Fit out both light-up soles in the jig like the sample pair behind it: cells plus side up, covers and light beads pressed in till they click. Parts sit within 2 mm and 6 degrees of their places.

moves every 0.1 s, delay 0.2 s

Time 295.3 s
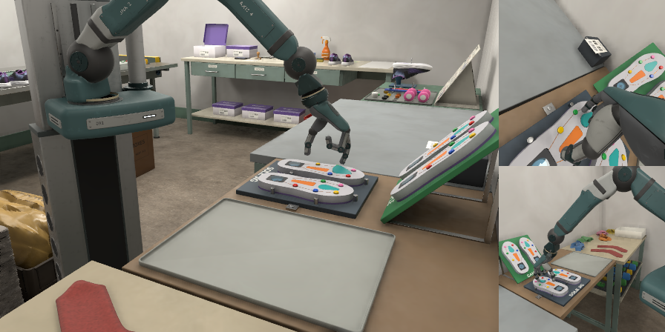C519 R547579496481598504596519480050t515502624i515591625m506543574e460468510

R500507500
R500509499
R500505497500501500500
R499501495
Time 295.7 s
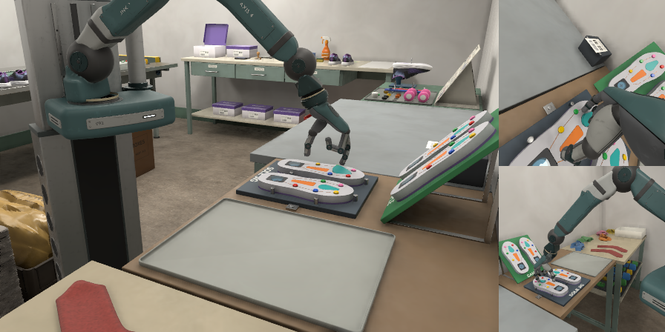C519 R547581496481598504596519480050t515502624i515591625m506543574e461469510

R498500494500501500500
R499498496
R500494498
R500490500
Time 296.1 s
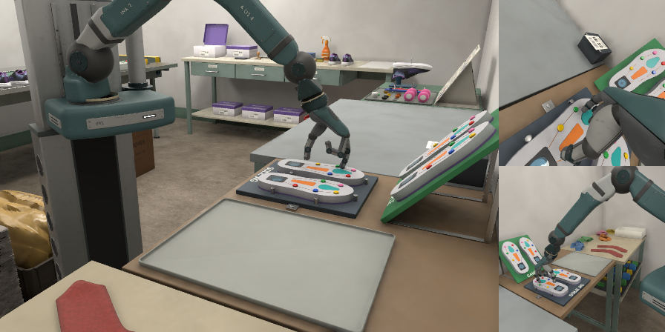C519 R546582495481598504596519479050t515502624i515591625m506543574e461469509

R500488501
R500491501
R500496501
R500499500
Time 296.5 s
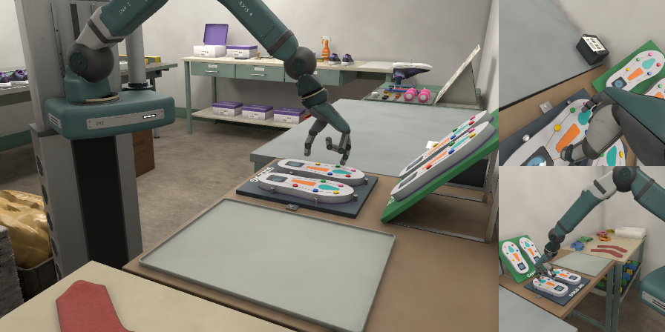C519 R547578495482598504596519479050t515502624i515591625m506543574e459467510

hold
hold
R499489500
R497477501500500499500
R491465502499500498500
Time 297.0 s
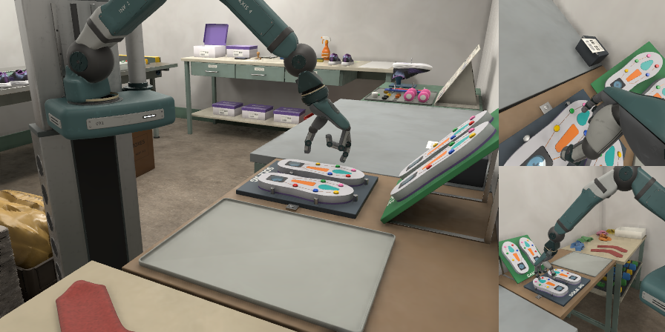C519 R547577495481598504596519479050t515502624i515591625m506543574e458467510

R483461503499500496500
R475462505499500494500
R468466506498500493500
R464469507498500492500
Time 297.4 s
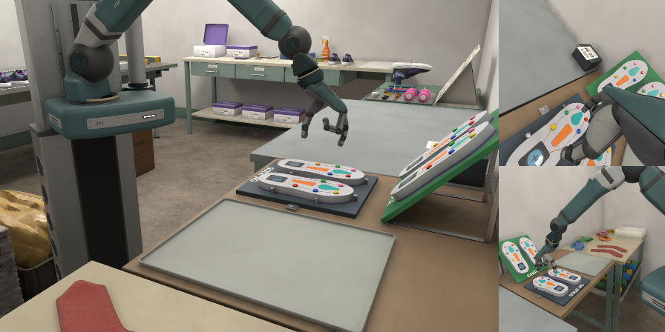C519 R542563496486599503597514479050t515502624i515591625m506543574e447456512

R465471507498500493500
R471476506499500494500
R478483504499500496500
R488491502500500498500
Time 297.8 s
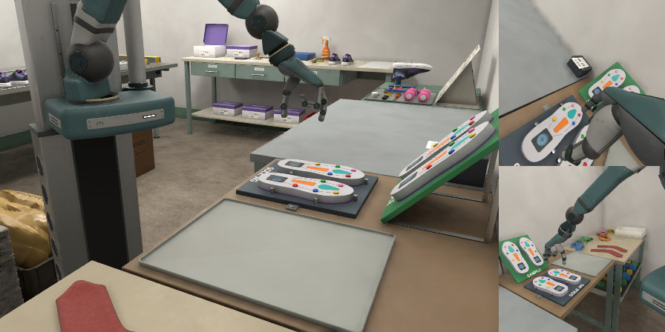C519 R528551498497600500598503479050t515502624i515591625m506543574e429445516

hold
hold
hold
R500500500500500500500
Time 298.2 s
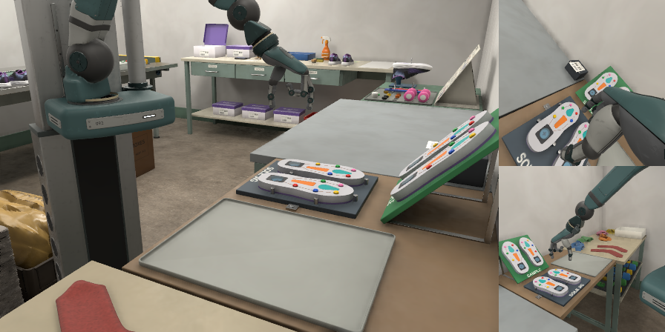C519 R524547499500600500598500479050t515502624i515591625m506543574e425444517

hold
hold
hold
hold
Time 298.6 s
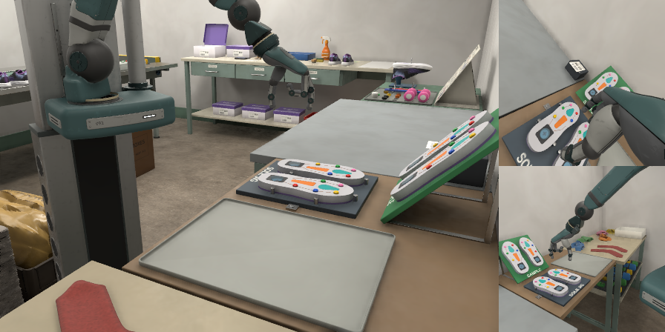C519 R524548499500600500598500479050t515502624i515591625m506543574e425444517

hold
hold
hold
hold
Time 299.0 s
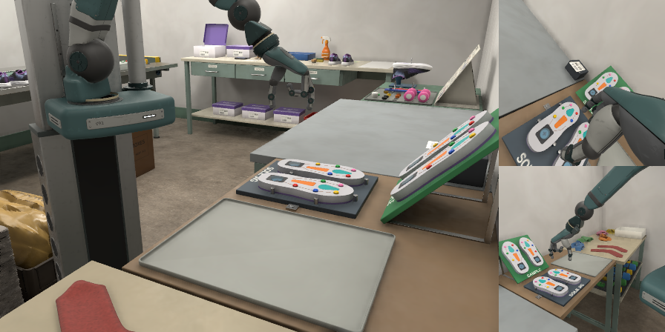C519 R524548499500600500598500479050t515502624i515591625m506543574e425444517

done
